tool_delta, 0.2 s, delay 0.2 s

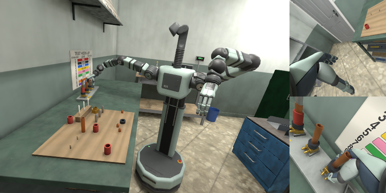R -500 388 1238, 7 97 -24, -95 -1 -32, 39, tips 13 12 104, 19 64 105, 5 64 105, -8 36 48. L 272 213 516, 0 100 0, 50 0 86, 81, tips 13 10 103, 18 -89 104, 3 -89 105, -11 -90 102. Base. Camera 455, 4 34 94, 99 -11 0

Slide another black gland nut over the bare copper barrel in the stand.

R501500500503501492498t499503500i501500500m501500500r500498507 L499499500 B500500500
